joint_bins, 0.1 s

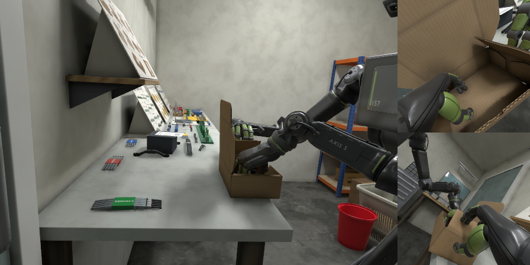R joints 30 27 -19 73 120 -77 -84, 495 -110 932, 8 78 -62, 5 62 78, 52, tips 15 13 125, 24 80 125, 6 81 126, -10 41 66, -22 39 60. L joints 42 25 -52 101 28 -72 50, 523 47 869, 0 -20 -98, -99 14 -3, 43, tips 15 -17 124, 24 -76 126, 6 -76 125, -10 -40 66, -21 -39 59. Torso joints 435. Base. Camera 722 729 1144, -7 -98 -19, -100 6 5

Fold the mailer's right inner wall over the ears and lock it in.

133 130 119 131 122 133 134 140 128 128 128 128 128 128 128 128 128 128 128 128 128 128 128 128 128 128 128 128 128 128 144 128 128 128 128 128 128 128 128 128 128 128 128 128 128 128 127 128 128 128
